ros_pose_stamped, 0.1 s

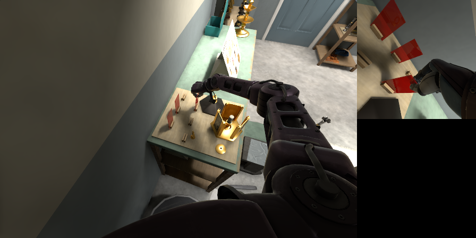R 615 -293 124, 27 -21 -94, 61 79 0, 0, tips 12 33 104, 18 42 105, 6 42 104, -8 34 53, -17 33 48. Base. Head -18 56. Camera 119 -25 719, 53 -17 -83, -31 -95 0
pose: {position: {x: 0.6146, y: -0.2934, z: 0.1244}, orientation: {x: 0.318, y: 0.932, z: -0.055, w: 0.162}}
gripper: {position: 0.0000}
thumb: {thumb_x: 0.0125, thumb_y: 0.0327, thumb_z: 0.1040}
index: {index_x: 0.0181, index_y: 0.0416, index_z: 0.1053}
middle: {middle_x: 0.0058, middle_y: 0.0419, middle_z: 0.1038}
ring: {ring_x: -0.0083, ring_y: 0.0343, ring_z: 0.0530}
little: {little_x: -0.0174, little_y: 0.0325, little_z: 0.0482}
base: {forward: 0.0000, left: 0.0000, turn_left: 0.000}
head: {pan: -0.313, tilt: 0.979}

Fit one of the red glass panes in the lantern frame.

pose: {position: {x: 0.6139, y: -0.2939, z: 0.1453}, orientation: {x: 0.318, y: 0.932, z: -0.055, w: 0.162}}
gripper: {position: 0.0003}
thumb: {thumb_x: 0.0185, thumb_y: 0.0707, thumb_z: 0.0800}
index: {index_x: 0.0141, index_y: 0.0226, index_z: 0.0943}
middle: {middle_x: 0.0038, middle_y: 0.0259, middle_z: 0.0938}
ring: {ring_x: -0.0083, ring_y: 0.0343, ring_z: 0.0510}
little: {little_x: -0.0169, little_y: 0.0325, little_z: 0.0469}
head: {pan: -0.311, tilt: 0.979}
